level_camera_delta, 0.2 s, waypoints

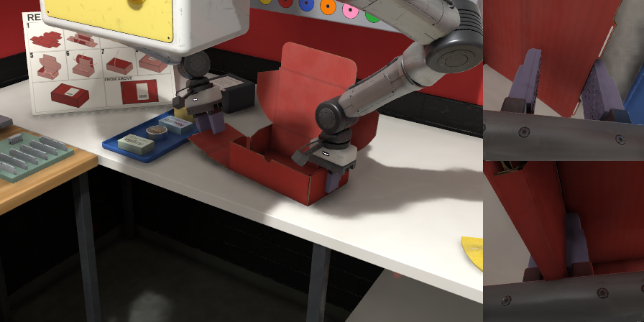R 216 675 1242, -2 100 2, -74 -3 68, 9. L -61 655 1492, 29 92 -28, -68 40 62, 41. Camera 701, 1 45 89, 100 -3 0

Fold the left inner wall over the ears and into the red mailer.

R499512499498500498491 L522487478490500489498
